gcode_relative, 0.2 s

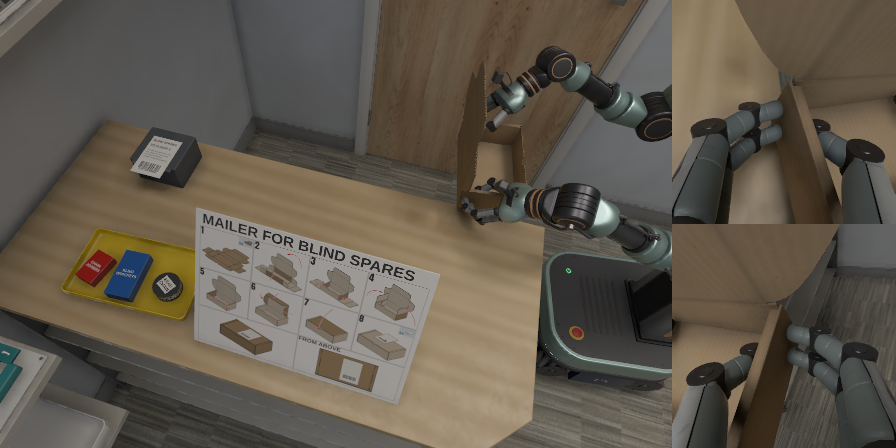R 666 -118 69, 68 41 -61, 30 -91 -27, 6, tips 0 -13 145, 12 10 145, -12 10 144. L 666 111 69, 67 -40 -63, -29 -92 27, 6, tips 0 15 144, 12 -9 144, -12 -8 144. Base. Camera 883 750 905, 7 -53 -84, -99 -16 1

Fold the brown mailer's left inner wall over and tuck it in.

T1 G91 G1 X0.0 Y0.0 Z0.0 A0.0 B0.0 C0.0 S0.0
T2 G91 G1 X0.0 Y0.0 Z0.0 A0.0 B0.0 C0.0 S0.2
M100 (base) 6.9 -22.1 1.0
